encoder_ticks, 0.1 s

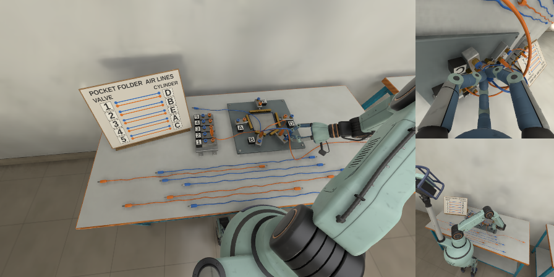R joints 50 55 95 50 69 -160, 399 -234 886, 29 71 -64, 16 62 77, 1, tips 0 -4 142, 11 3 145, -10 3 144. Torso joints 315. Base. Head -5 60. Camera 36 204 1551, 50 -4 -87, -9 -100 0
2621,2668,3124,2622,2837,225,1,0,-4,142,11,3,145,-10,3,144,315,0,0,2048,1991,2730

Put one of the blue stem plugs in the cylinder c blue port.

2624,2670,3121,2620,2838,225,0,0,3,138,-6,-4,134,7,-4,134,315,0,0,2048,1991,2729
